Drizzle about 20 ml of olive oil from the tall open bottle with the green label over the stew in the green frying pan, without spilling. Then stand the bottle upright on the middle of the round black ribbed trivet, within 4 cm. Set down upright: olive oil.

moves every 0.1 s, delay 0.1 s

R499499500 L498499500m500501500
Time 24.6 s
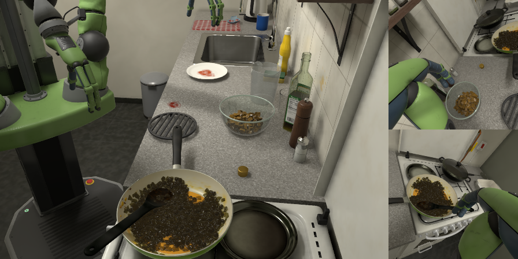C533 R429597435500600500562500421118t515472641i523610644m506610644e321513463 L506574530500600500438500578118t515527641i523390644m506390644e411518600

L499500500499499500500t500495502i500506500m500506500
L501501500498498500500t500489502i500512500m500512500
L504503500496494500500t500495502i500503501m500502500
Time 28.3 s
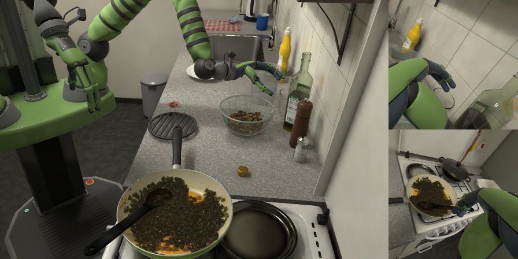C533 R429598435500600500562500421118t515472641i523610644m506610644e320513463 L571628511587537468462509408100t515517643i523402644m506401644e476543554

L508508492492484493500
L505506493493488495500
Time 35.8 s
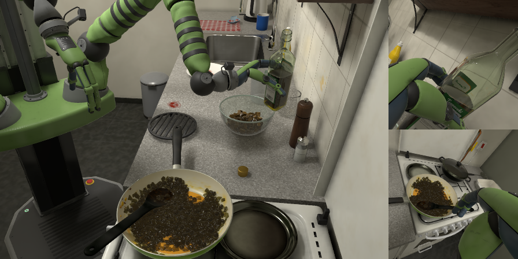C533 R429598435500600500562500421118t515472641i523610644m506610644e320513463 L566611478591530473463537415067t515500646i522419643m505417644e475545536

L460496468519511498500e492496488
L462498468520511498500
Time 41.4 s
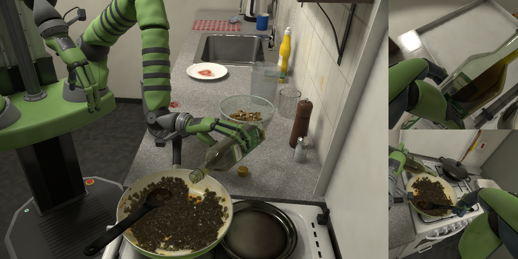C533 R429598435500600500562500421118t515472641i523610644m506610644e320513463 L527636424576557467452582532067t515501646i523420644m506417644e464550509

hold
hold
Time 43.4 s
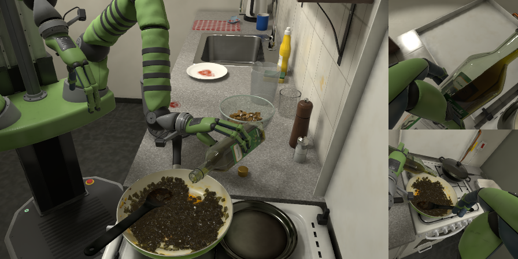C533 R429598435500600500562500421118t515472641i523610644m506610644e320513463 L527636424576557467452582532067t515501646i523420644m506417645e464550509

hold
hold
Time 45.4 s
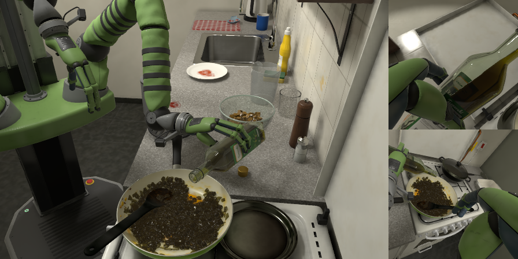C533 R429598435500600500562500421118t515472641i523610644m506610644e320513463 L527636424576557467452582532067t515501646i523420644m506417645e464550509

hold
hold
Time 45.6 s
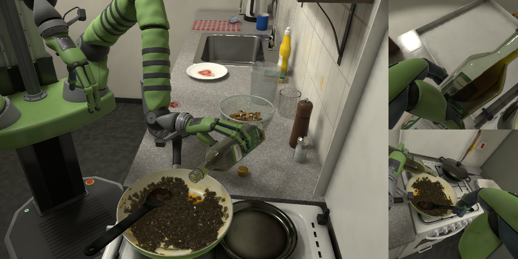C533 R429598435500600500562500421118t515472641i523610644m506610644e320513463 L527636424576557467452582532067t515501646i523420644m506417645e464550509

hold
hold
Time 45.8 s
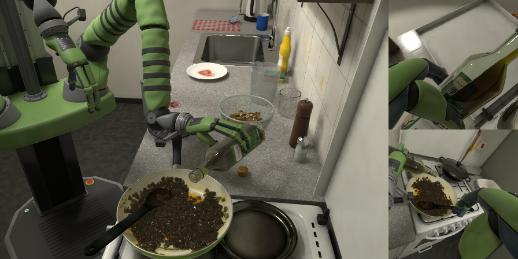C533 R429598435500600500562500421118t515472641i523610644m506610644e320513463 L527636424576557467452582532067t515501646i523420644m506417645e464550509

L498496501
L498496501501500500500
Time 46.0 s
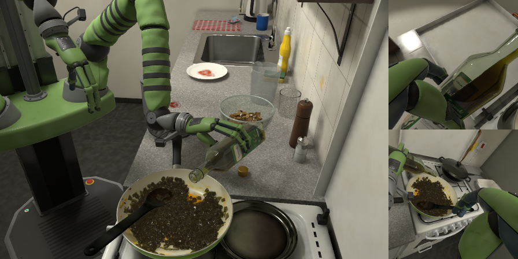C533 R429598435500600500562500421118t515472641i523610644m506610644e320513463 L527636424576557467452582532067t515501646i523420644m506417645e464550509

L498495501501500499500
L499495501501500499500
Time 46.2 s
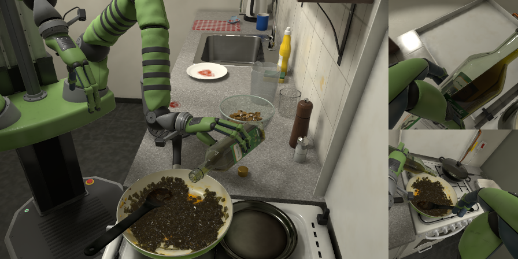C533 R429598435500600500562500421118t515472641i523610644m506610644e320513463 L527636424576557468453582533067t515501646i523420644m506417645e464549509

L499495501501500499500
hold
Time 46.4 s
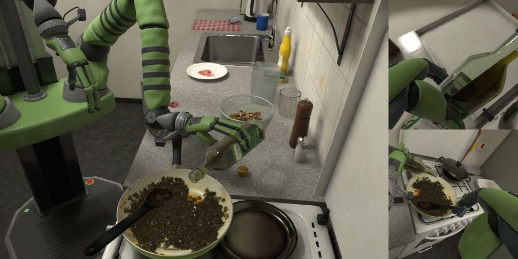C533 R429598435500600500562500421118t515472641i523610644m506610644e320513463 L527635424576557468453582533067t515501646i523420644m506417645e464549509

hold
hold
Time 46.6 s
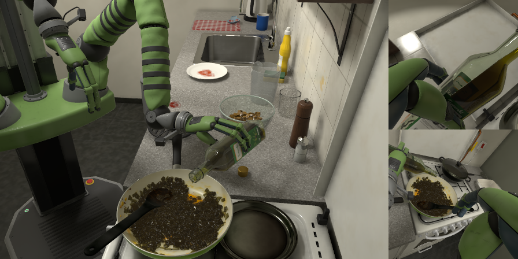C533 R429598435500600500562500421118t515472641i523610644m506610644e320513463 L527635424576557468453582534067t515501646i523420644m506417645e463549509

hold
hold
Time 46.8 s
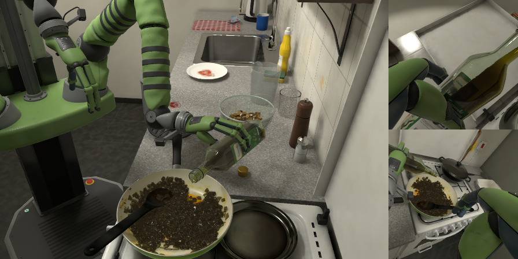C533 R429598435500600500562500421118t515472641i523610644m506610644e320513463 L527635425576557468453582534067t515501646i523420644m506417645e463549509

L498496501501500499500t502475503
L498495501
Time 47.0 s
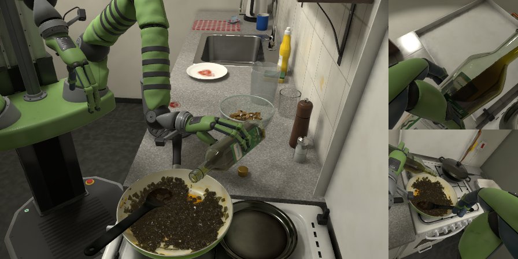C533 R429598435500600500562500421118t515472641i523610644m506610644e320513463 L527635425576556468453582534067t515501646i523420644m506417645e463549509

L498495501501500499500
L499496501
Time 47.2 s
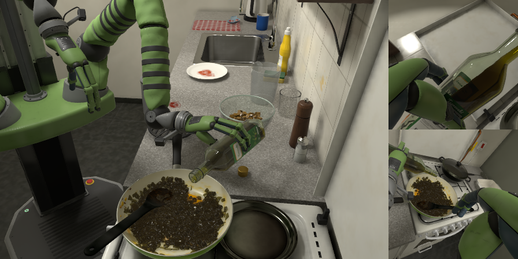C533 R429598435500600500562500421118t515472641i523610644m506610644e320513463 L527635425577556469454582534067t516501646i523420644m506417645e463549509

hold
hold
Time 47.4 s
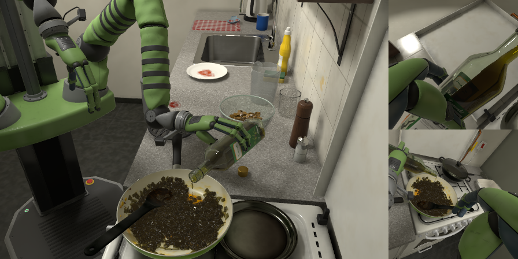C533 R429598435500600500562500421118t515472641i523610644m506610644e320513463 L527635425577556469454582535067t516501646i523420644m506417645e463549509

hold
hold
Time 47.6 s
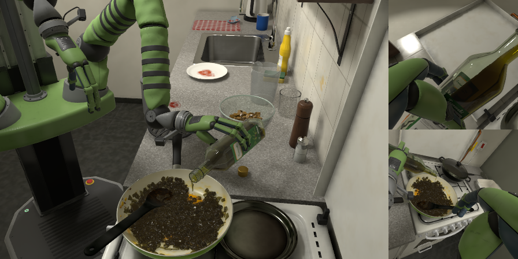C533 R429598435500600500562500421118t515472641i523610644m506610644e320513463 L527635425577556469454582535067t516501646i523420644m506417645e463549509

hold
hold
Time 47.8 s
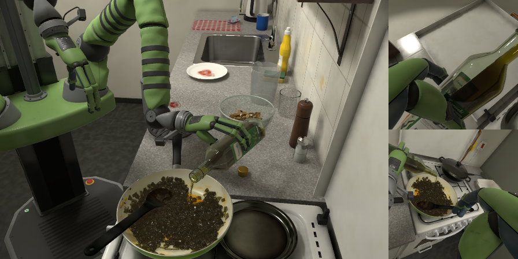C533 R429598435500600500562500421118t515472641i523610644m506610644e320513463 L527635425577556469454582535067t516501646i523420644m506417645e463549509

hold
hold
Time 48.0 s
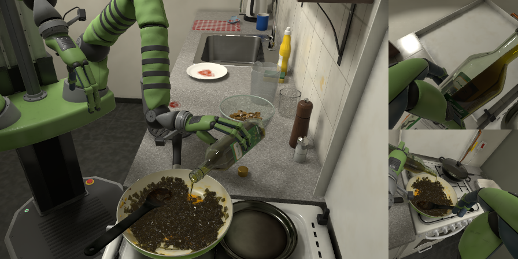C533 R429598435500600500562500421118t515472641i523610644m506610644e320513463 L527635425577556469454582534067t516501646i523420644m506417645e463549509

hold
hold
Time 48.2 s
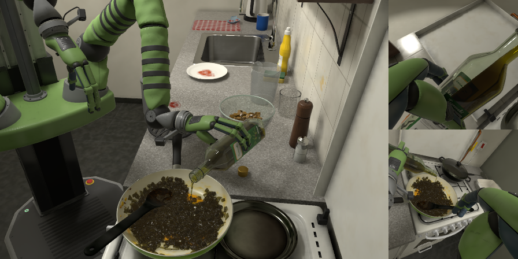C533 R429598435500600500562500421118t515472641i523610644m506610644e320513463 L527635425577556469454582534067t516501646i523420644m506417645e463549509

hold
hold
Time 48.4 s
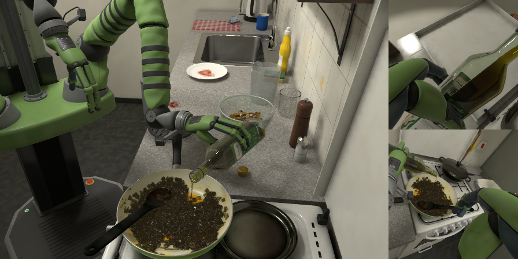C533 R429598435500600500562500421118t515472641i523610644m506610644e320513463 L527635425577556469454582534067t516501646i523420644m506417645e463549509

hold
hold
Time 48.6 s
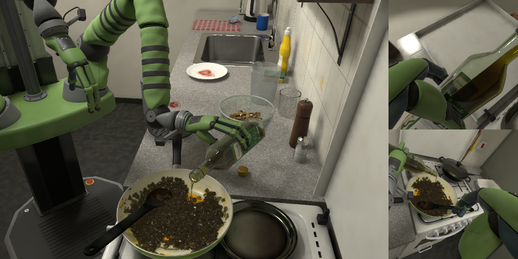C533 R429598435500600500562500421118t515472641i523610644m506610644e320513463 L527635425577556469454582534067t516501646i523420644m506417645e463549509

hold
Lt500475502m500509499
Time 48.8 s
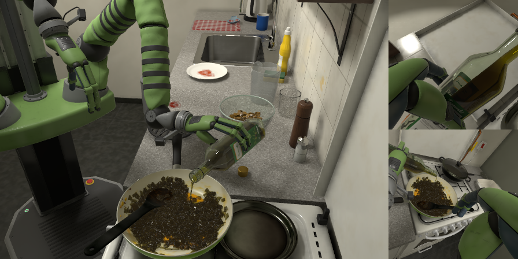C533 R429598435500600500562500421118t515472641i523610644m506610644e320513463 L527635425577556469454582534067t516501646i523420644m506417645e463549509

hold
hold
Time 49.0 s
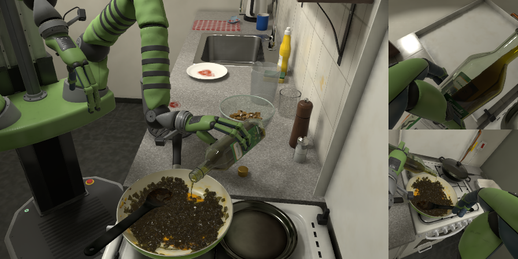C533 R429598435500600500562500421118t515472641i523610644m506610644e320513463 L527635425577556469454582534068t515501646i523420644m506417645e463549509

hold
hold
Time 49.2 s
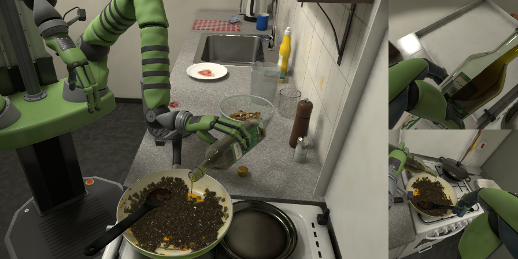C533 R429598435500600500562500421118t515472641i523610644m506610644e320513463 L527635425577556469454582534068t515502646i523420644m506417645e463549509

hold
hold
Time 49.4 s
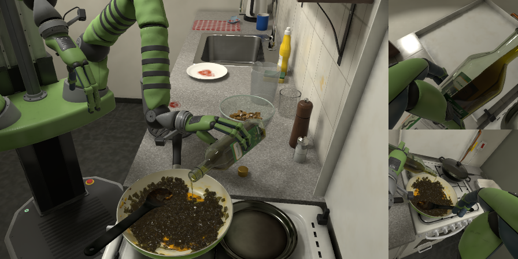C533 R429598435500600500562500421118t515472641i523610644m506610644e320513463 L527635425577556469454582534068t515502646i523420644m506417645e463549509

hold
hold
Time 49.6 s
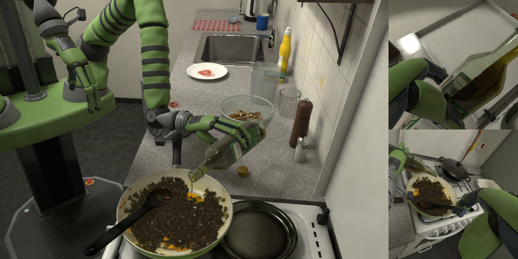C533 R429598435500600500562500421118t515472641i523610644m506610644e320513463 L527635425577556469454582534068t515502646i523420644m506417645e463549509

hold
hold
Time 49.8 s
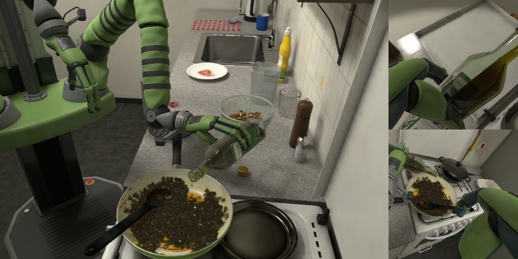C533 R429598435500600500562500421118t515472641i523610644m506610644e320513463 L527635425577556469454582534068t515502646i523420644m506417645e463549509

hold
hold
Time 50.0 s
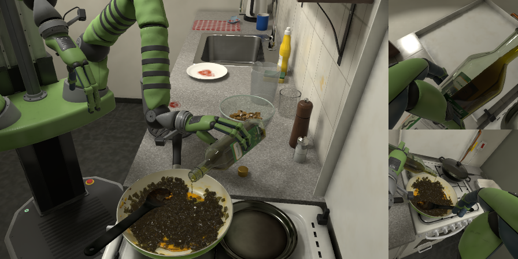C533 R429598435500600500562500421118t515472641i523610644m506610644e320513463 L527635425577556469454582534068t515502646i523420644m506417645e463549509

hold
L498496500499500501500
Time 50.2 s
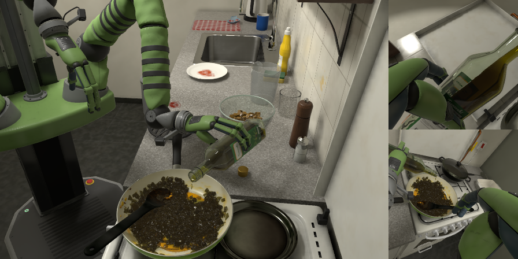C533 R429598435500600500562500421118t515472641i523610644m506610644e320513463 L527635425577556469454582534068t515502646i523420644m506417645e463549509

L498493501497500503500
L499489501493500506500
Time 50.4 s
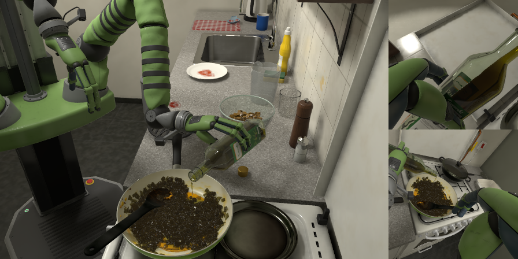C533 R429598435500600500562500421118t515472641i523610644m506610644e320513463 L527634424576557468453582533068t515502646i523420644m506417645e463548510

L499485502490500508500
L499482501487500511500
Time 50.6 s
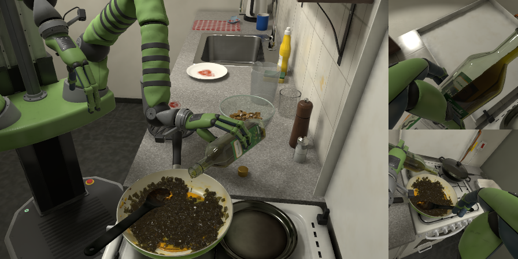C533 R429598435500600500562500421118t515472641i523610644m506610644e320513463 L527632424573558465449581529068t515502646i523420644m506417645e463547512

L499480501485500513500t502475503
L499478501483500514500
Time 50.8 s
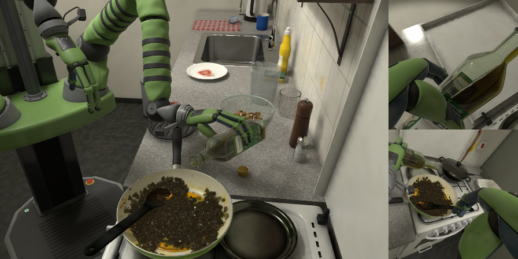C533 R429598435500600500562500421118t515472641i523610644m506610644e320513463 L527629424569560459443579521068t515502646i523420644m506417645e464545515

L499478503483500514500
L498478505484501514500
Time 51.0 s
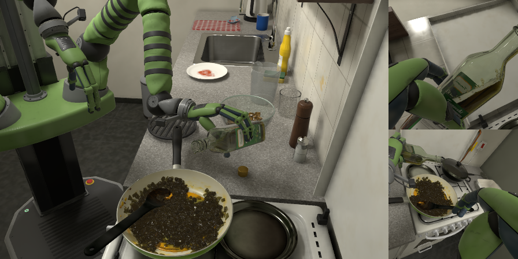C533 R429598435500600500562500421118t515472641i523610644m506610644e320513463 L527627424564561454438577515068t515501646i523420644m506417645e464544517

L496479508485502514500
L493480514486503514500
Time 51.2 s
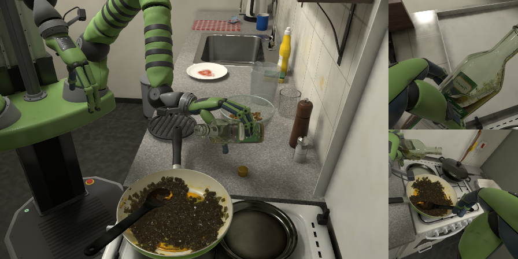C533 R429598435500600500562500421118t515472641i523610644m506610644e320513463 L526623424559562448431572508068t515501646i523420644m506417645e464541521

L489482520487505515500
L487483527487506516500
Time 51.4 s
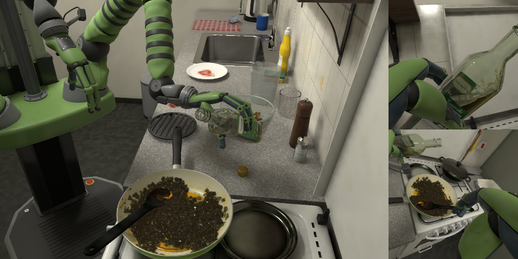C533 R429598435500600500562500421118t515472641i523610644m506610644e320513463 L524620427550562439423564502068t515501646i523420644m506417645e464537530

L484484531488508516500
L484485533488508516500
